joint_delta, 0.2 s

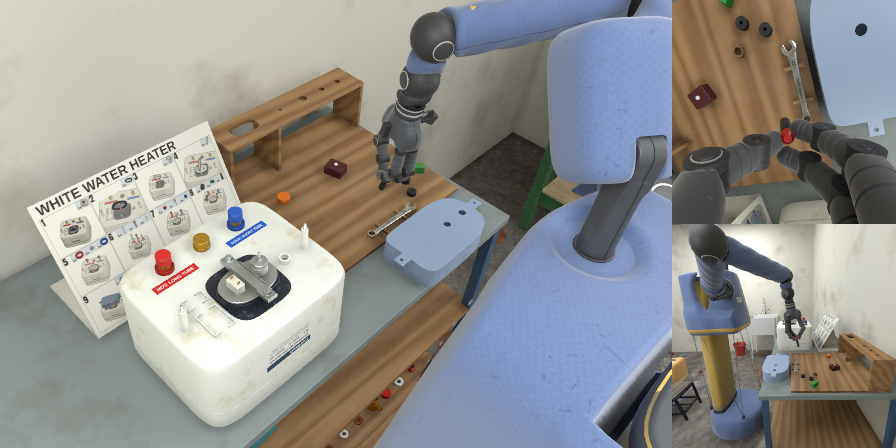R joints 117 61 -118 130 -75 -2 -7, 624 -353 199, 18 0 -98, -94 28 -18, 0, tips 0 -12 176, 15 15 179, -15 4 176. Torso joints 704. Base. Camera -84 528 1113, 50 -52 -70, -67 -74 7

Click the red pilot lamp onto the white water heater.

R521465516538486538573500t500507497i500489496m500500500 T501 B500500500
